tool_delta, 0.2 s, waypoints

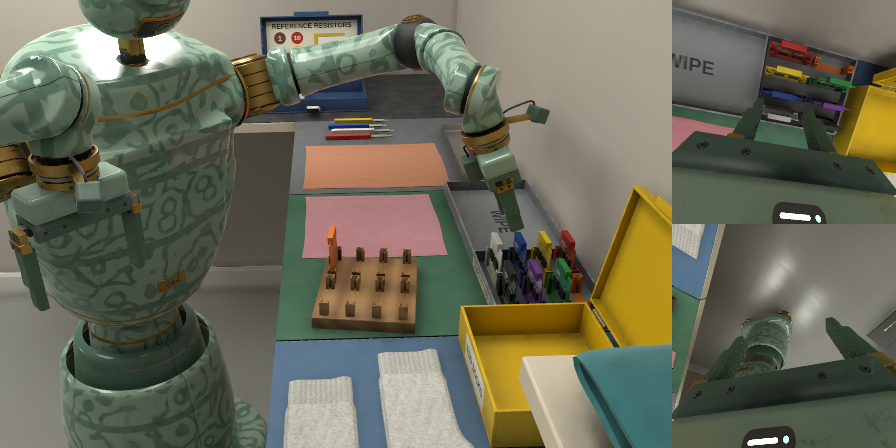R -290 410 675, 0 100 0, -69 0 -72, 110. L 259 478 952, 34 94 0, 2 -1 -100, 54. Base. Camera 595, -1 46 89, 100 2 0

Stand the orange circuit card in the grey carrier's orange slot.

R500500500 L471499474499500502500 B500500500
